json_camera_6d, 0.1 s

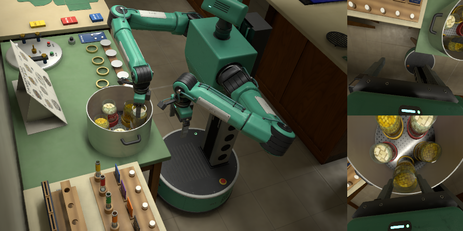R -159 -28 1662, -12 69 71, 6 -71 70, 66. L 16 35 1439, -12 69 71, -37 -70 62, 110. Base. Camera 1392, 12 -69 -71
{"right": {"position": [-0.159, -0.028, 1.662], "rotation": [-0.990, -0.130, -0.046, 0.061, -0.711, 0.701], "gripper": 0.066}, "left": {"position": [0.016, 0.035, 1.439], "rotation": [-0.923, 0.186, -0.337, -0.366, -0.696, 0.618], "gripper": 0.110}, "base": [0.000, 0.000, 0.000]}

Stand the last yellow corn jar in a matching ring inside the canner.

{"right": {"position": [-0.163, -0.007, 1.686], "rotation": [-0.991, -0.128, -0.046, 0.060, -0.712, 0.699], "gripper": 0.056}, "left": {"position": [0.017, 0.035, 1.439], "rotation": [-0.923, 0.186, -0.338, -0.366, -0.696, 0.618], "gripper": 0.110}, "base": [0.000, 0.000, 0.000]}
